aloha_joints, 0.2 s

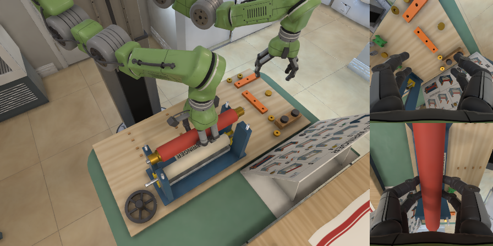R joints -23 24 55 33 122 145 -35, 577 15 233, 0 -1 -100, -100 0 0, 37, tips 18 -26 146, 18 27 146, -18 27 146, -18 -26 146. L joints 26 -2 69 50 111 158 -46, 491 394 212, 0 -1 -100, 66 75 0, 89, tips 18 52 146, 18 -53 147, -18 -52 146, -18 53 147. Torso joints 836. Base. Camera 851 -181 800, -48 26 -83, 51 86 -3
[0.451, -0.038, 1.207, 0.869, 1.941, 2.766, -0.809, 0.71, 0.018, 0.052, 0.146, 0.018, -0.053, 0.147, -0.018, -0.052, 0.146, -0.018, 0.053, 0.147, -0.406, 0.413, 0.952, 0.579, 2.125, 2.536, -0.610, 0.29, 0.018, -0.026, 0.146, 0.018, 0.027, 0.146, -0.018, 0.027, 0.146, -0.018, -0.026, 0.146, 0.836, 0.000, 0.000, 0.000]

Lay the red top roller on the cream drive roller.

[0.452, -0.039, 1.207, 0.870, 1.941, 2.766, -0.809, 0.71, 0.018, 0.053, 0.146, 0.018, -0.053, 0.146, -0.018, -0.053, 0.146, -0.018, 0.053, 0.147, -0.401, 0.400, 0.931, 0.608, 2.153, 2.514, -0.594, 0.17, 0.018, -0.007, 0.139, 0.018, -0.001, 0.135, -0.018, -0.003, 0.134, -0.018, 0.002, 0.135, 0.836, 0.000, 0.000, 0.000]
